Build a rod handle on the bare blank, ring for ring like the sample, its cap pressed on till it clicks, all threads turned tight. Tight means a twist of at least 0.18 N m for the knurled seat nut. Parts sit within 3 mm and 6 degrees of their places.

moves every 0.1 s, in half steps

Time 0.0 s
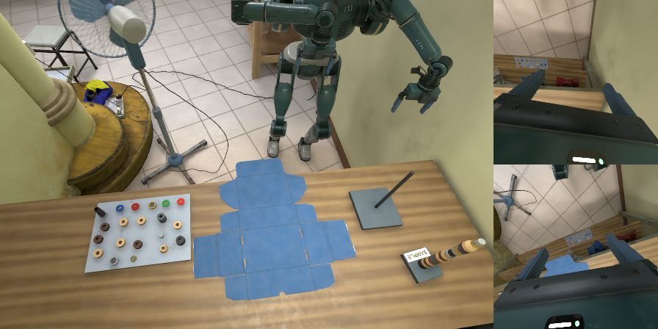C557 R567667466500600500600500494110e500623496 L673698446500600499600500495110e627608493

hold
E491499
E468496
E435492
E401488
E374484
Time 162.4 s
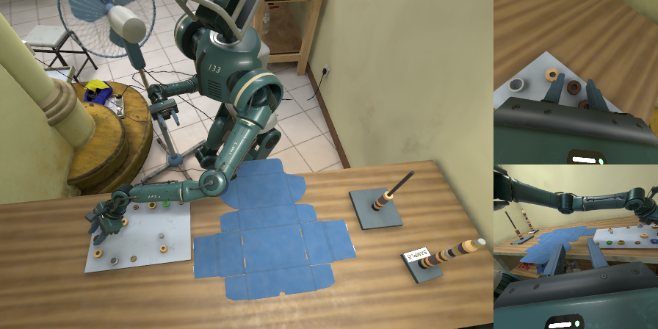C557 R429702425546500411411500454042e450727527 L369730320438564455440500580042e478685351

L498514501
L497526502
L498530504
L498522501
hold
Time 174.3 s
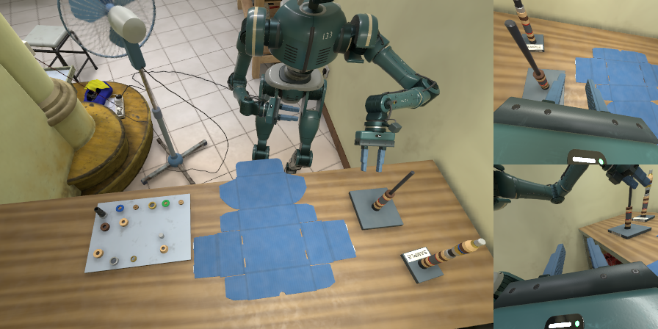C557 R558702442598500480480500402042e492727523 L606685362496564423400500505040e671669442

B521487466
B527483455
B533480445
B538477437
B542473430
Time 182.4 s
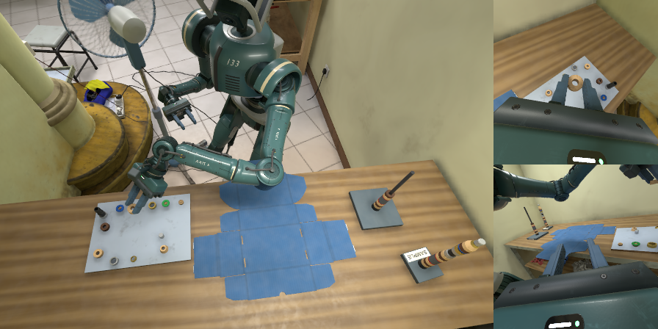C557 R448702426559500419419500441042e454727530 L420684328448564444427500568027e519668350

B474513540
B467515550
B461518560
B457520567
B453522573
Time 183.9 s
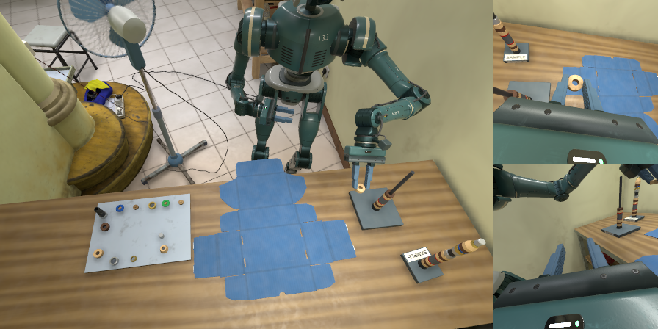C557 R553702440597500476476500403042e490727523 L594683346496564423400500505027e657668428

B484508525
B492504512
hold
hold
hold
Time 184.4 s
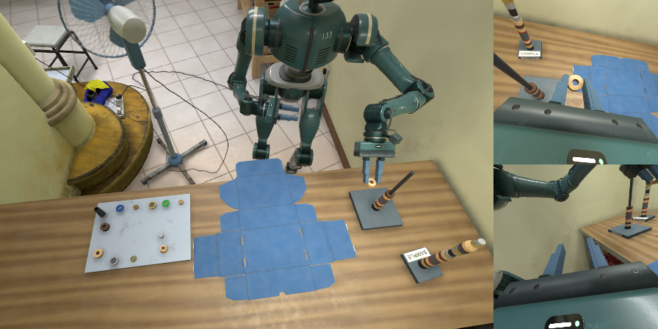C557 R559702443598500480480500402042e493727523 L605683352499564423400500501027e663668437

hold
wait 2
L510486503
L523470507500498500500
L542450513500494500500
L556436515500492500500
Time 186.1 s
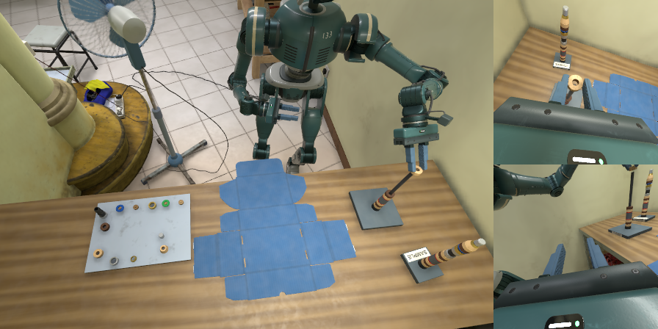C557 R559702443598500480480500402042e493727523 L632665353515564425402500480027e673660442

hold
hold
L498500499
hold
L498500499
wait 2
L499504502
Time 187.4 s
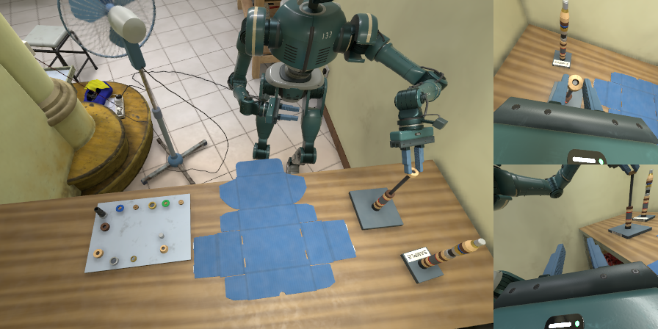C557 R559702443598500480480500402042e493727523 L632671353515564425402500480027e674661443

L500566500
L501586498
L501600498
L500602500500500500504
L500592500
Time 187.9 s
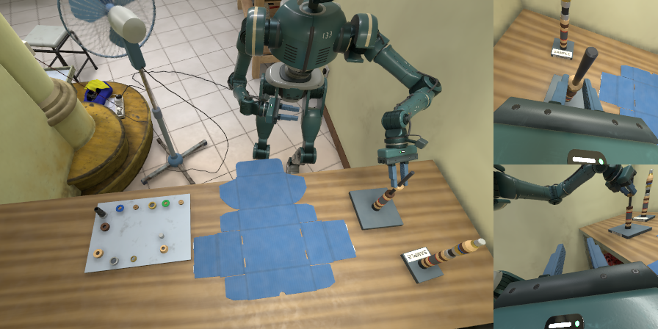C557 R559702443598500480480500402042e493727523 L632691353515564425402500480027e675670447

L500576500
L500550500
L500530500
L500514500
hold
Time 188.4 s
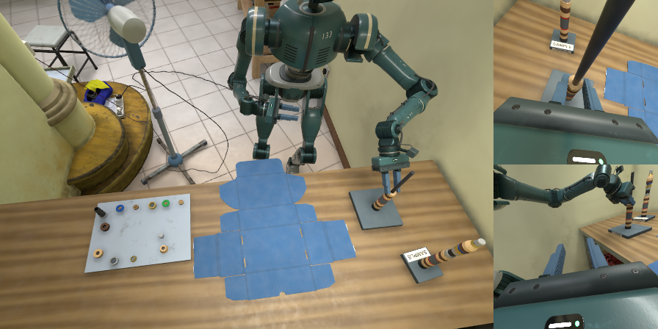C557 R559702443598500480480500402042e493727523 L632703353515564424402500480027e675674448

hold
L500504500502500501512
hold
hold
hold
L498494506
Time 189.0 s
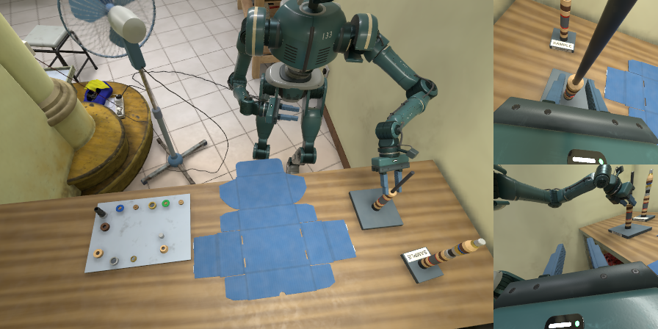C557 R559702443598500480480500402042e493727523 L632704353515564425402500480039e675674448

L495490517
L491480531498500499500
L481468542496502499500
L462456535494504498500
L443444510496506499500
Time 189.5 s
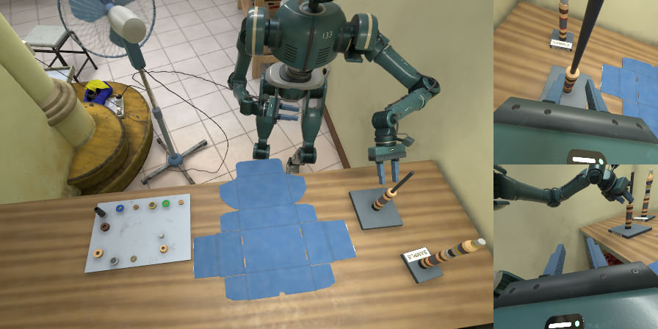C557 R559702443598500480480500402042e493727523 L627697361514562423402500481039e677673450

L433444488500506500500
L436448477504504499500
L448462478506504500500
L463474483
L480484490
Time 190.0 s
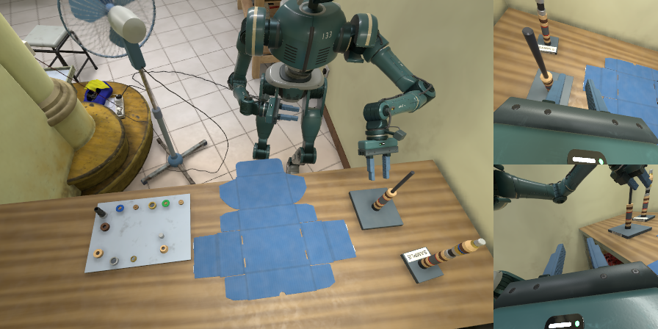C557 R559702443598500480480500402042e493727523 L613686356511564424401500485039e666670439

hold
L498498499
hold
hold
B502499497
B506497490
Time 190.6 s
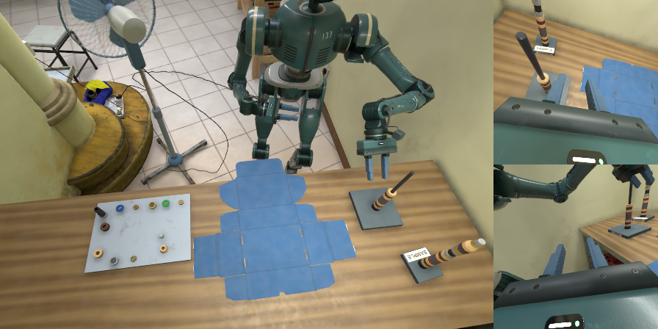C557 R558702443598500480480500402042e493727523 L611685355511564424401500486039e665669438

B513494480
B520491469
B526487459
B532484450
B537482442
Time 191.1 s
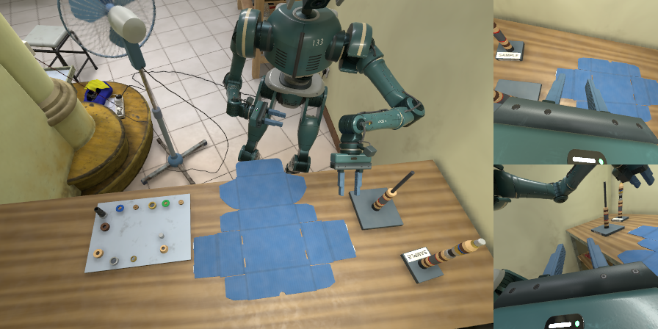C557 R540702433594500466466500406042e487727522 L580685339500564423400500500039e648669416

B541479434
B545477428
B548475424
B550474420
B550473418
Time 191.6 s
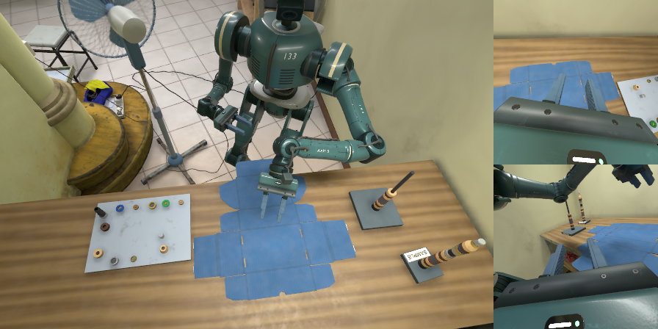C557 R501702421581500442442500419042e475727521 L514685320479564426404500527039e602669377

B550473418
B550473419
B549474421
B547476425
B543478431
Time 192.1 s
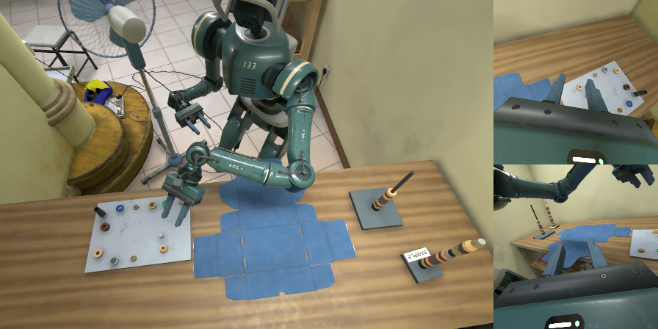C557 R458702421561500421421500439042e462727524 L441685320459564435415500553039e542669349

B539480437
B534483445
B529486454
B523489463
B517492474
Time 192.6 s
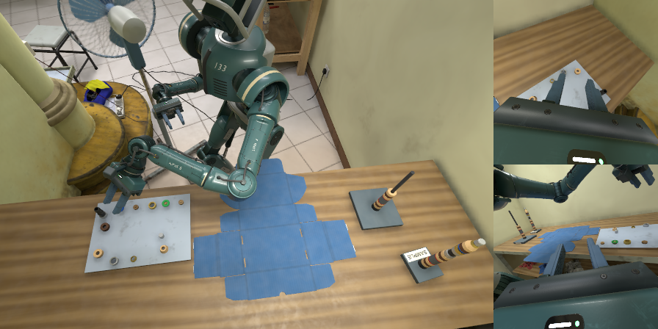C557 R433702427547500412412500453042e454727528 L399685330449564443426501567039e499669341

B510495484
hold
hold
hold
hold
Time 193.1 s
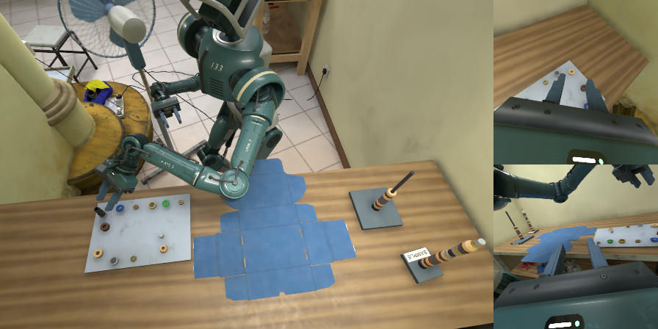C557 R431702428545500411411500455042e453727529 L395685332447564444427500569039e493669341

hold
hold
L491510504
L480520509500502500500
L465536517500508500500
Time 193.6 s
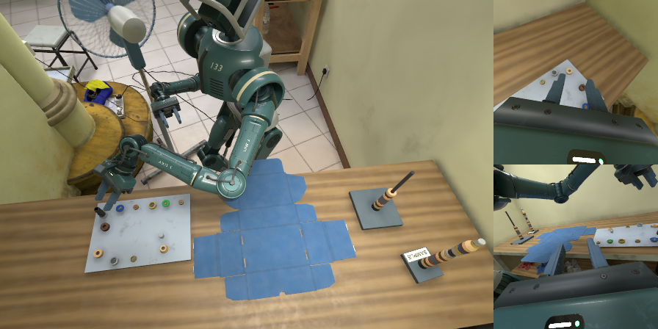C557 R431702428545500411411500455042e453727529 L392688333447564445428500570039e491670342

L453548521500512500500
L442562529500520500500
L434568532500526500500
L434572532500528500500
L436574531500530500500
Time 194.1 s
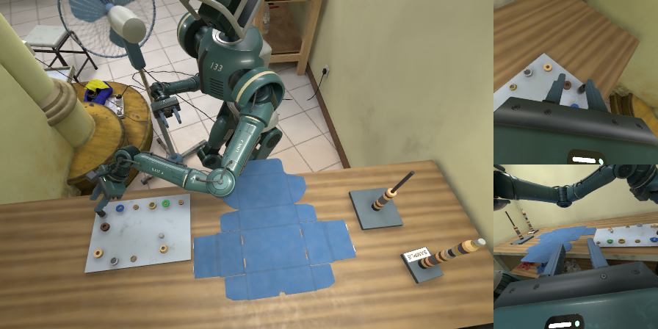C557 R431702428545500411411500455042e453727529 L376705341437564457444501583039e484676346

L444570525501530502500
L455564519501526502500
L469548512500518500500
L482534505500510500500
L493516500
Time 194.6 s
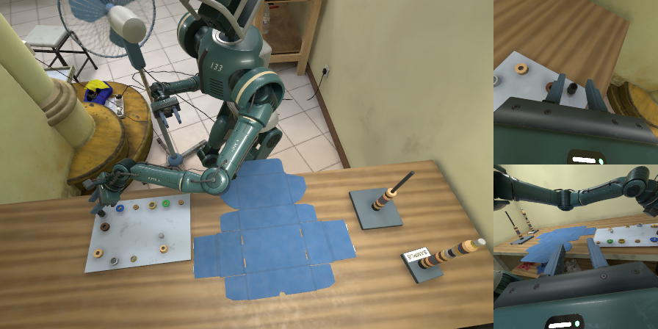C557 R431702428545500411411500455042e453727529 L367718344431565468458500591039e479681351

L499506498
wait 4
L502498499
hold
hold
hold
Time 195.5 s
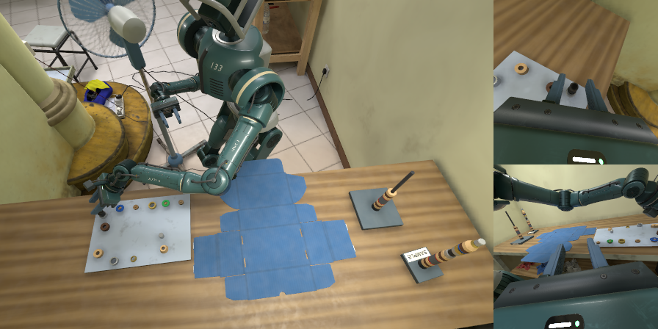C557 R431702428545500411411500455042e453727529 L367718344430564468458500591039e480681351

L500514500
L500528500
L498548501
L498560501
L500562503
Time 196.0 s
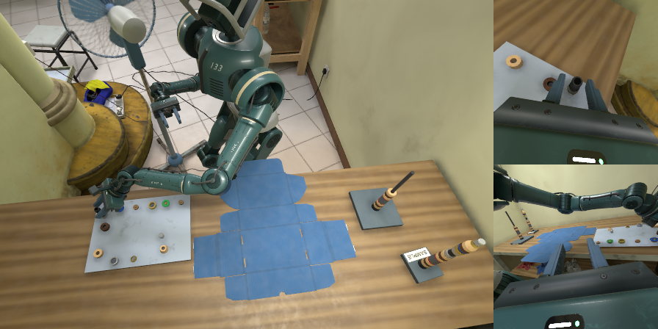C557 R431702428545500411411500455042e453727529 L367727344430564468458500591039e479685353

L501554502
L500540500
L500526500
L498510501
hold
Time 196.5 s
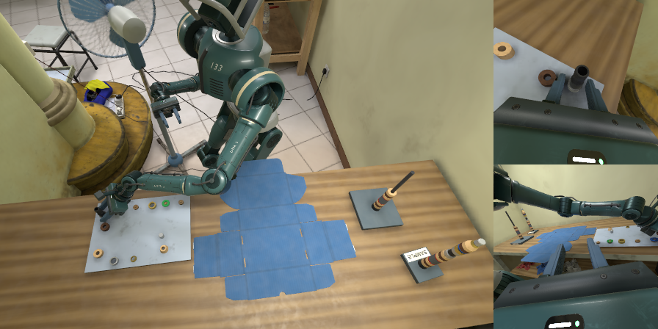C557 R431702428545500411411500455042e453727529 L367736344430564468458500591039e479689355

hold
L500500500500500500480
hold
hold
hold
L500498500
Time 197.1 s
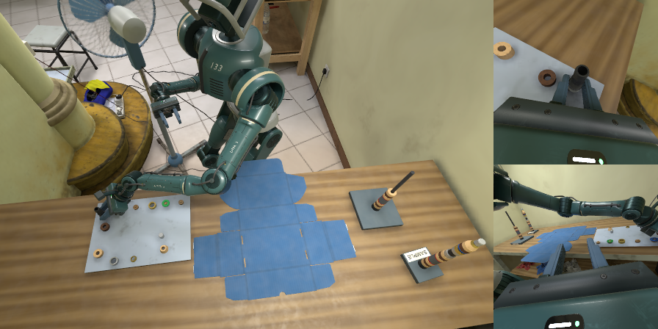C557 R431702428545500411411500455042e453727529 L367736344430564468458500591026e479689355

L500484500500500500493
L502466499500500500504
L503440498502498499500
L506418498502494496500
L513402494503490493500
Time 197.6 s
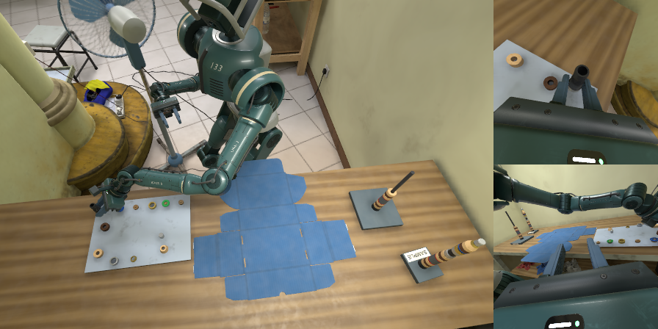C557 R431702428545500411411500455042e453727529 L367725344432565467457500590026e479684352

L520398493504488492500
L526396489504484492500
L531396485503482493500
L536398482500480500500
L542400480496480505500
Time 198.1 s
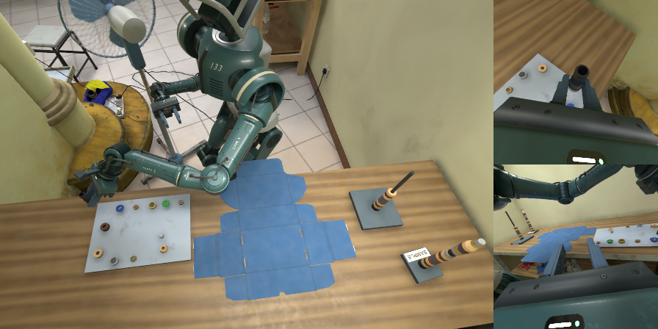C557 R431702428545500411411500455042e453727529 L375697341440569460444500583026e480672347

L542408480495482506500
L539418480495486506500
L530440486496492505500
L520460491
L511480495
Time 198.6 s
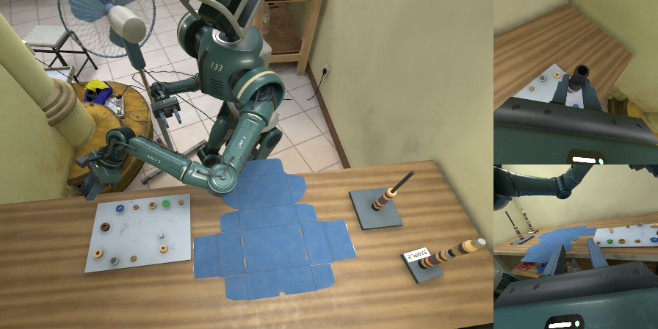C557 R431702428545500411411500455042e453727529 L384679337441565451436500577026e485665343

hold
hold
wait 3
L498502501
hold
hold
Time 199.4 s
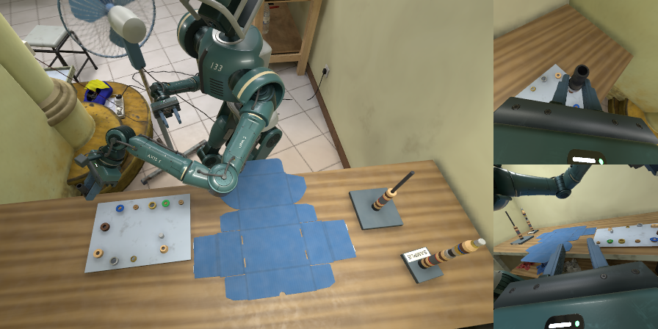C557 R431702428545500411411500455042e453727529 L384678337441565451436500577026e485665343

hold
B498501503
B493503510
B486506520
B478509531
B471512542
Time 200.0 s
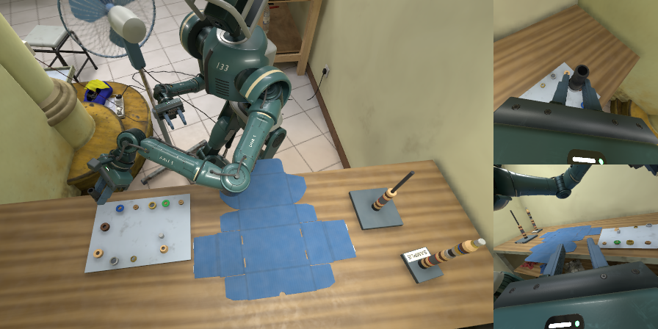C557 R438702425550500413413500450042e455727528 L396678332444565448432500574026e497665343

B465514552
B459516560
B454517567
L501498502 B449518573
B447519577
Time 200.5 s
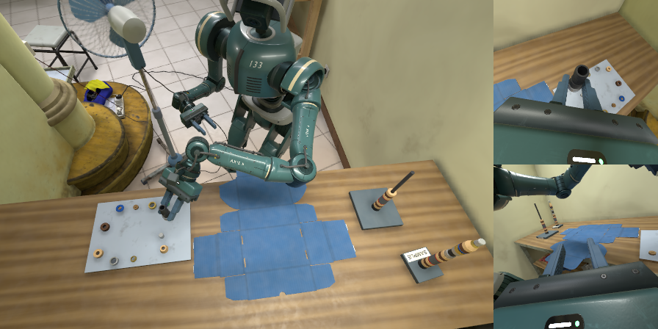C557 R472702420568500427427500432042e466727524 L452678320457565437418500557026e548665353

B444520581
B443520583
B444520582
B445520580
B447519577
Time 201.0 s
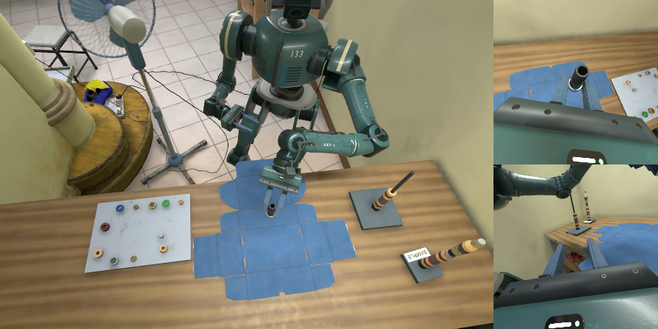C557 R517702425587500450450500413042e480727522 L528678323477565427405500530026e609665383

B450518572
B455517566
B460515559
B466513551
B472511541
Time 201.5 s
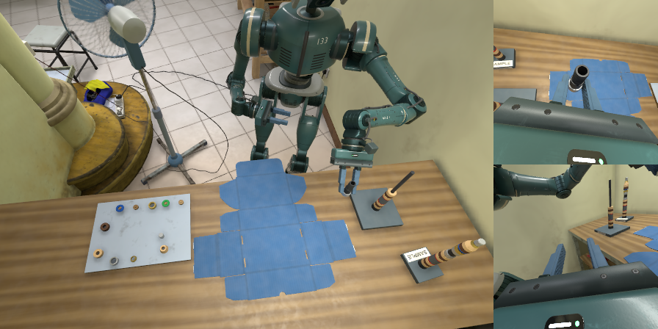C557 R550702438596500471471500404042e492727524 L584678341495565424400500507026e649665419

B480509530
B487506519
B494503509
hold
hold
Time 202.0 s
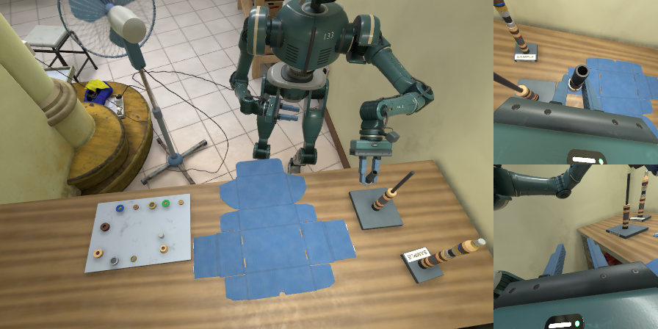C557 R559702443597500477477500403042e495727525 L599678349500565424400500500026e659665430

hold
hold
L514490504
L532478504500498500500
L556460509500494500500
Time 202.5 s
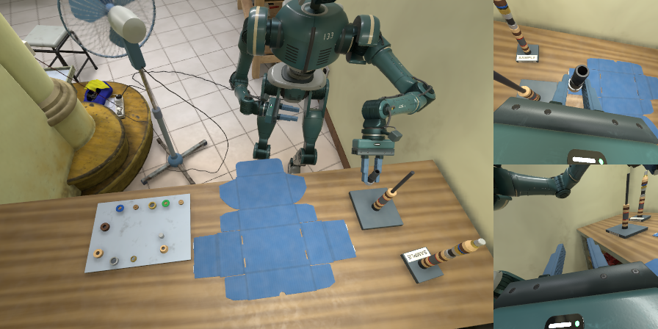C557 R558702443597500477477500403042e495727525 L600677349500565424400500500026e660664431

L575448512500492500500
L590442512500488500500
L599444510500484500500
L599460502501480498500
L593480494500480500500
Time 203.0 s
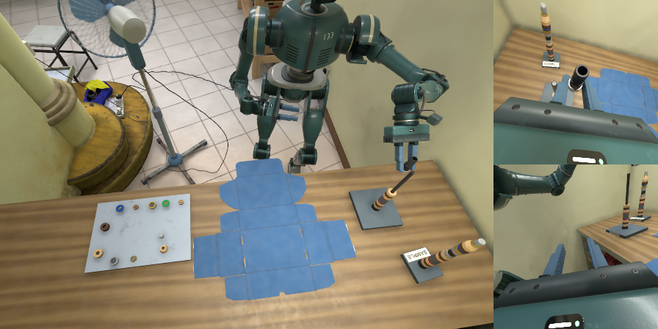C557 R559702443597500477477500403042e495727525 L622664352508564424401500490026e672658437

L564506486500486500500
L533522484500492500500
L511520490
hold
hold
